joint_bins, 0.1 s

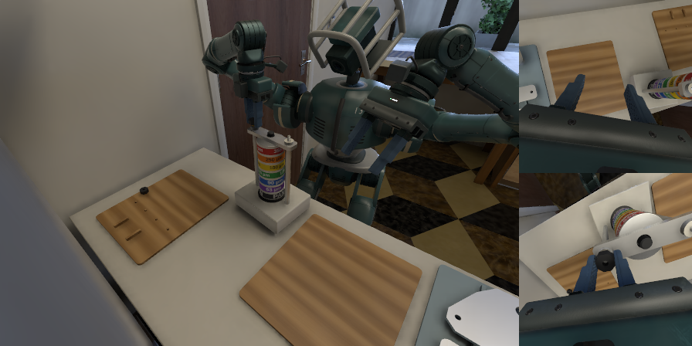R joints 140 40 -102 97 -50 105 -99, 376 -178 289, 0 0 -100, 38 92 0, 27. L joints 118 42 -76 95 -78 87 23, 492 128 321, 47 -34 -81, -59 -81 0, 63. Torso joints 242. Base. Camera 914 168 573, -69 -43 -59, -50 86 -4

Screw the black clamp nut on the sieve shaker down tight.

133 127 122 128 131 125 166 37 128 128 128 128 128 128 128 147 128 128 128 128
